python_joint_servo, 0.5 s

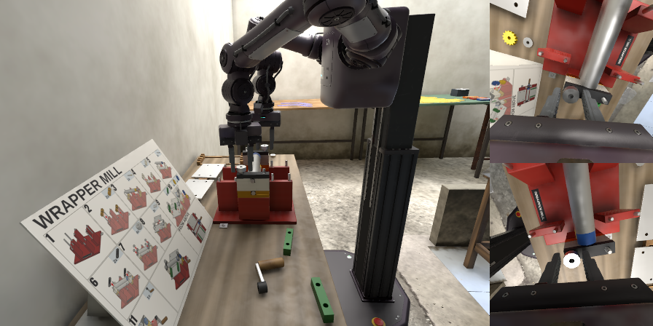R joints 108 1 -111 108 -65 11 113, 344 56 176, 0 0 -100, 99 -11 0, 37. L joints 117 58 -128 119 -71 5 -113, 409 266 177, 0 -1 -100, -98 -18 0, 37. Torso joints 745. Base. Camera 338 960 440, 8 -94 -34, -100 -7 -4
right.servo_j([1.889, 0.018, -1.930, 1.887, -1.135, 0.192, 1.966])
right.gripper.move(0.037)
left.servo_j([2.048, 1.020, -2.233, 2.079, -1.232, 0.095, -1.964])
left.gripper.move(0.037)
torso.move(0.745)
base.move(0.000, 0.000, 0.000)

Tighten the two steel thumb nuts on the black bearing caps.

right.servo_j([2.022, -0.040, -2.043, 1.908, -0.966, 0.273, 0.937])
left.servo_j([1.980, 1.039, -2.150, 2.070, -1.276, 0.077, -0.877])
torso.move(0.746)
base.move(0.000, 0.000, -0.001)
